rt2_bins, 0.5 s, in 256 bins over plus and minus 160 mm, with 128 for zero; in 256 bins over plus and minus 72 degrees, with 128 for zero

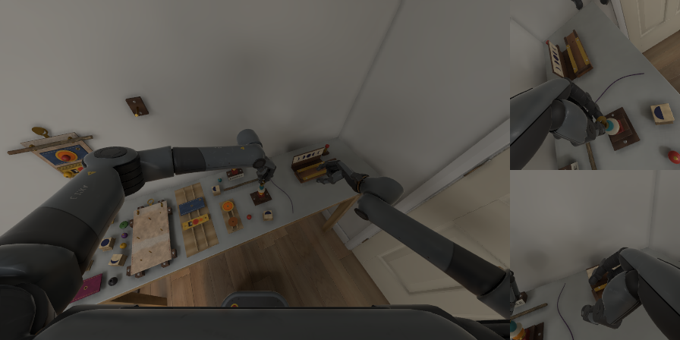R 549 -261 199, 26 68 -68, 95 -29 7, 21, tips 16 20 123, 26 72 125, 6 44 75, -13 40 66. L 568 -30 142, -14 23 -96, -47 84 27, 0, tips 19 -39 123, 25 -60 125, 6 -50 123, -14 -43 56. Base. Head 0 50. Camera 128 0 729, 64 0 -77, 0 -100 0

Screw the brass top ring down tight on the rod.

0 128 128 128 128 128 128 199 128 128 128 128 128 128 128 128 128 128 128 128 127 128 128 128 127 97 255 127 128 128 128 128 128 128 127 129 128 128 128 128 128 128 128 128
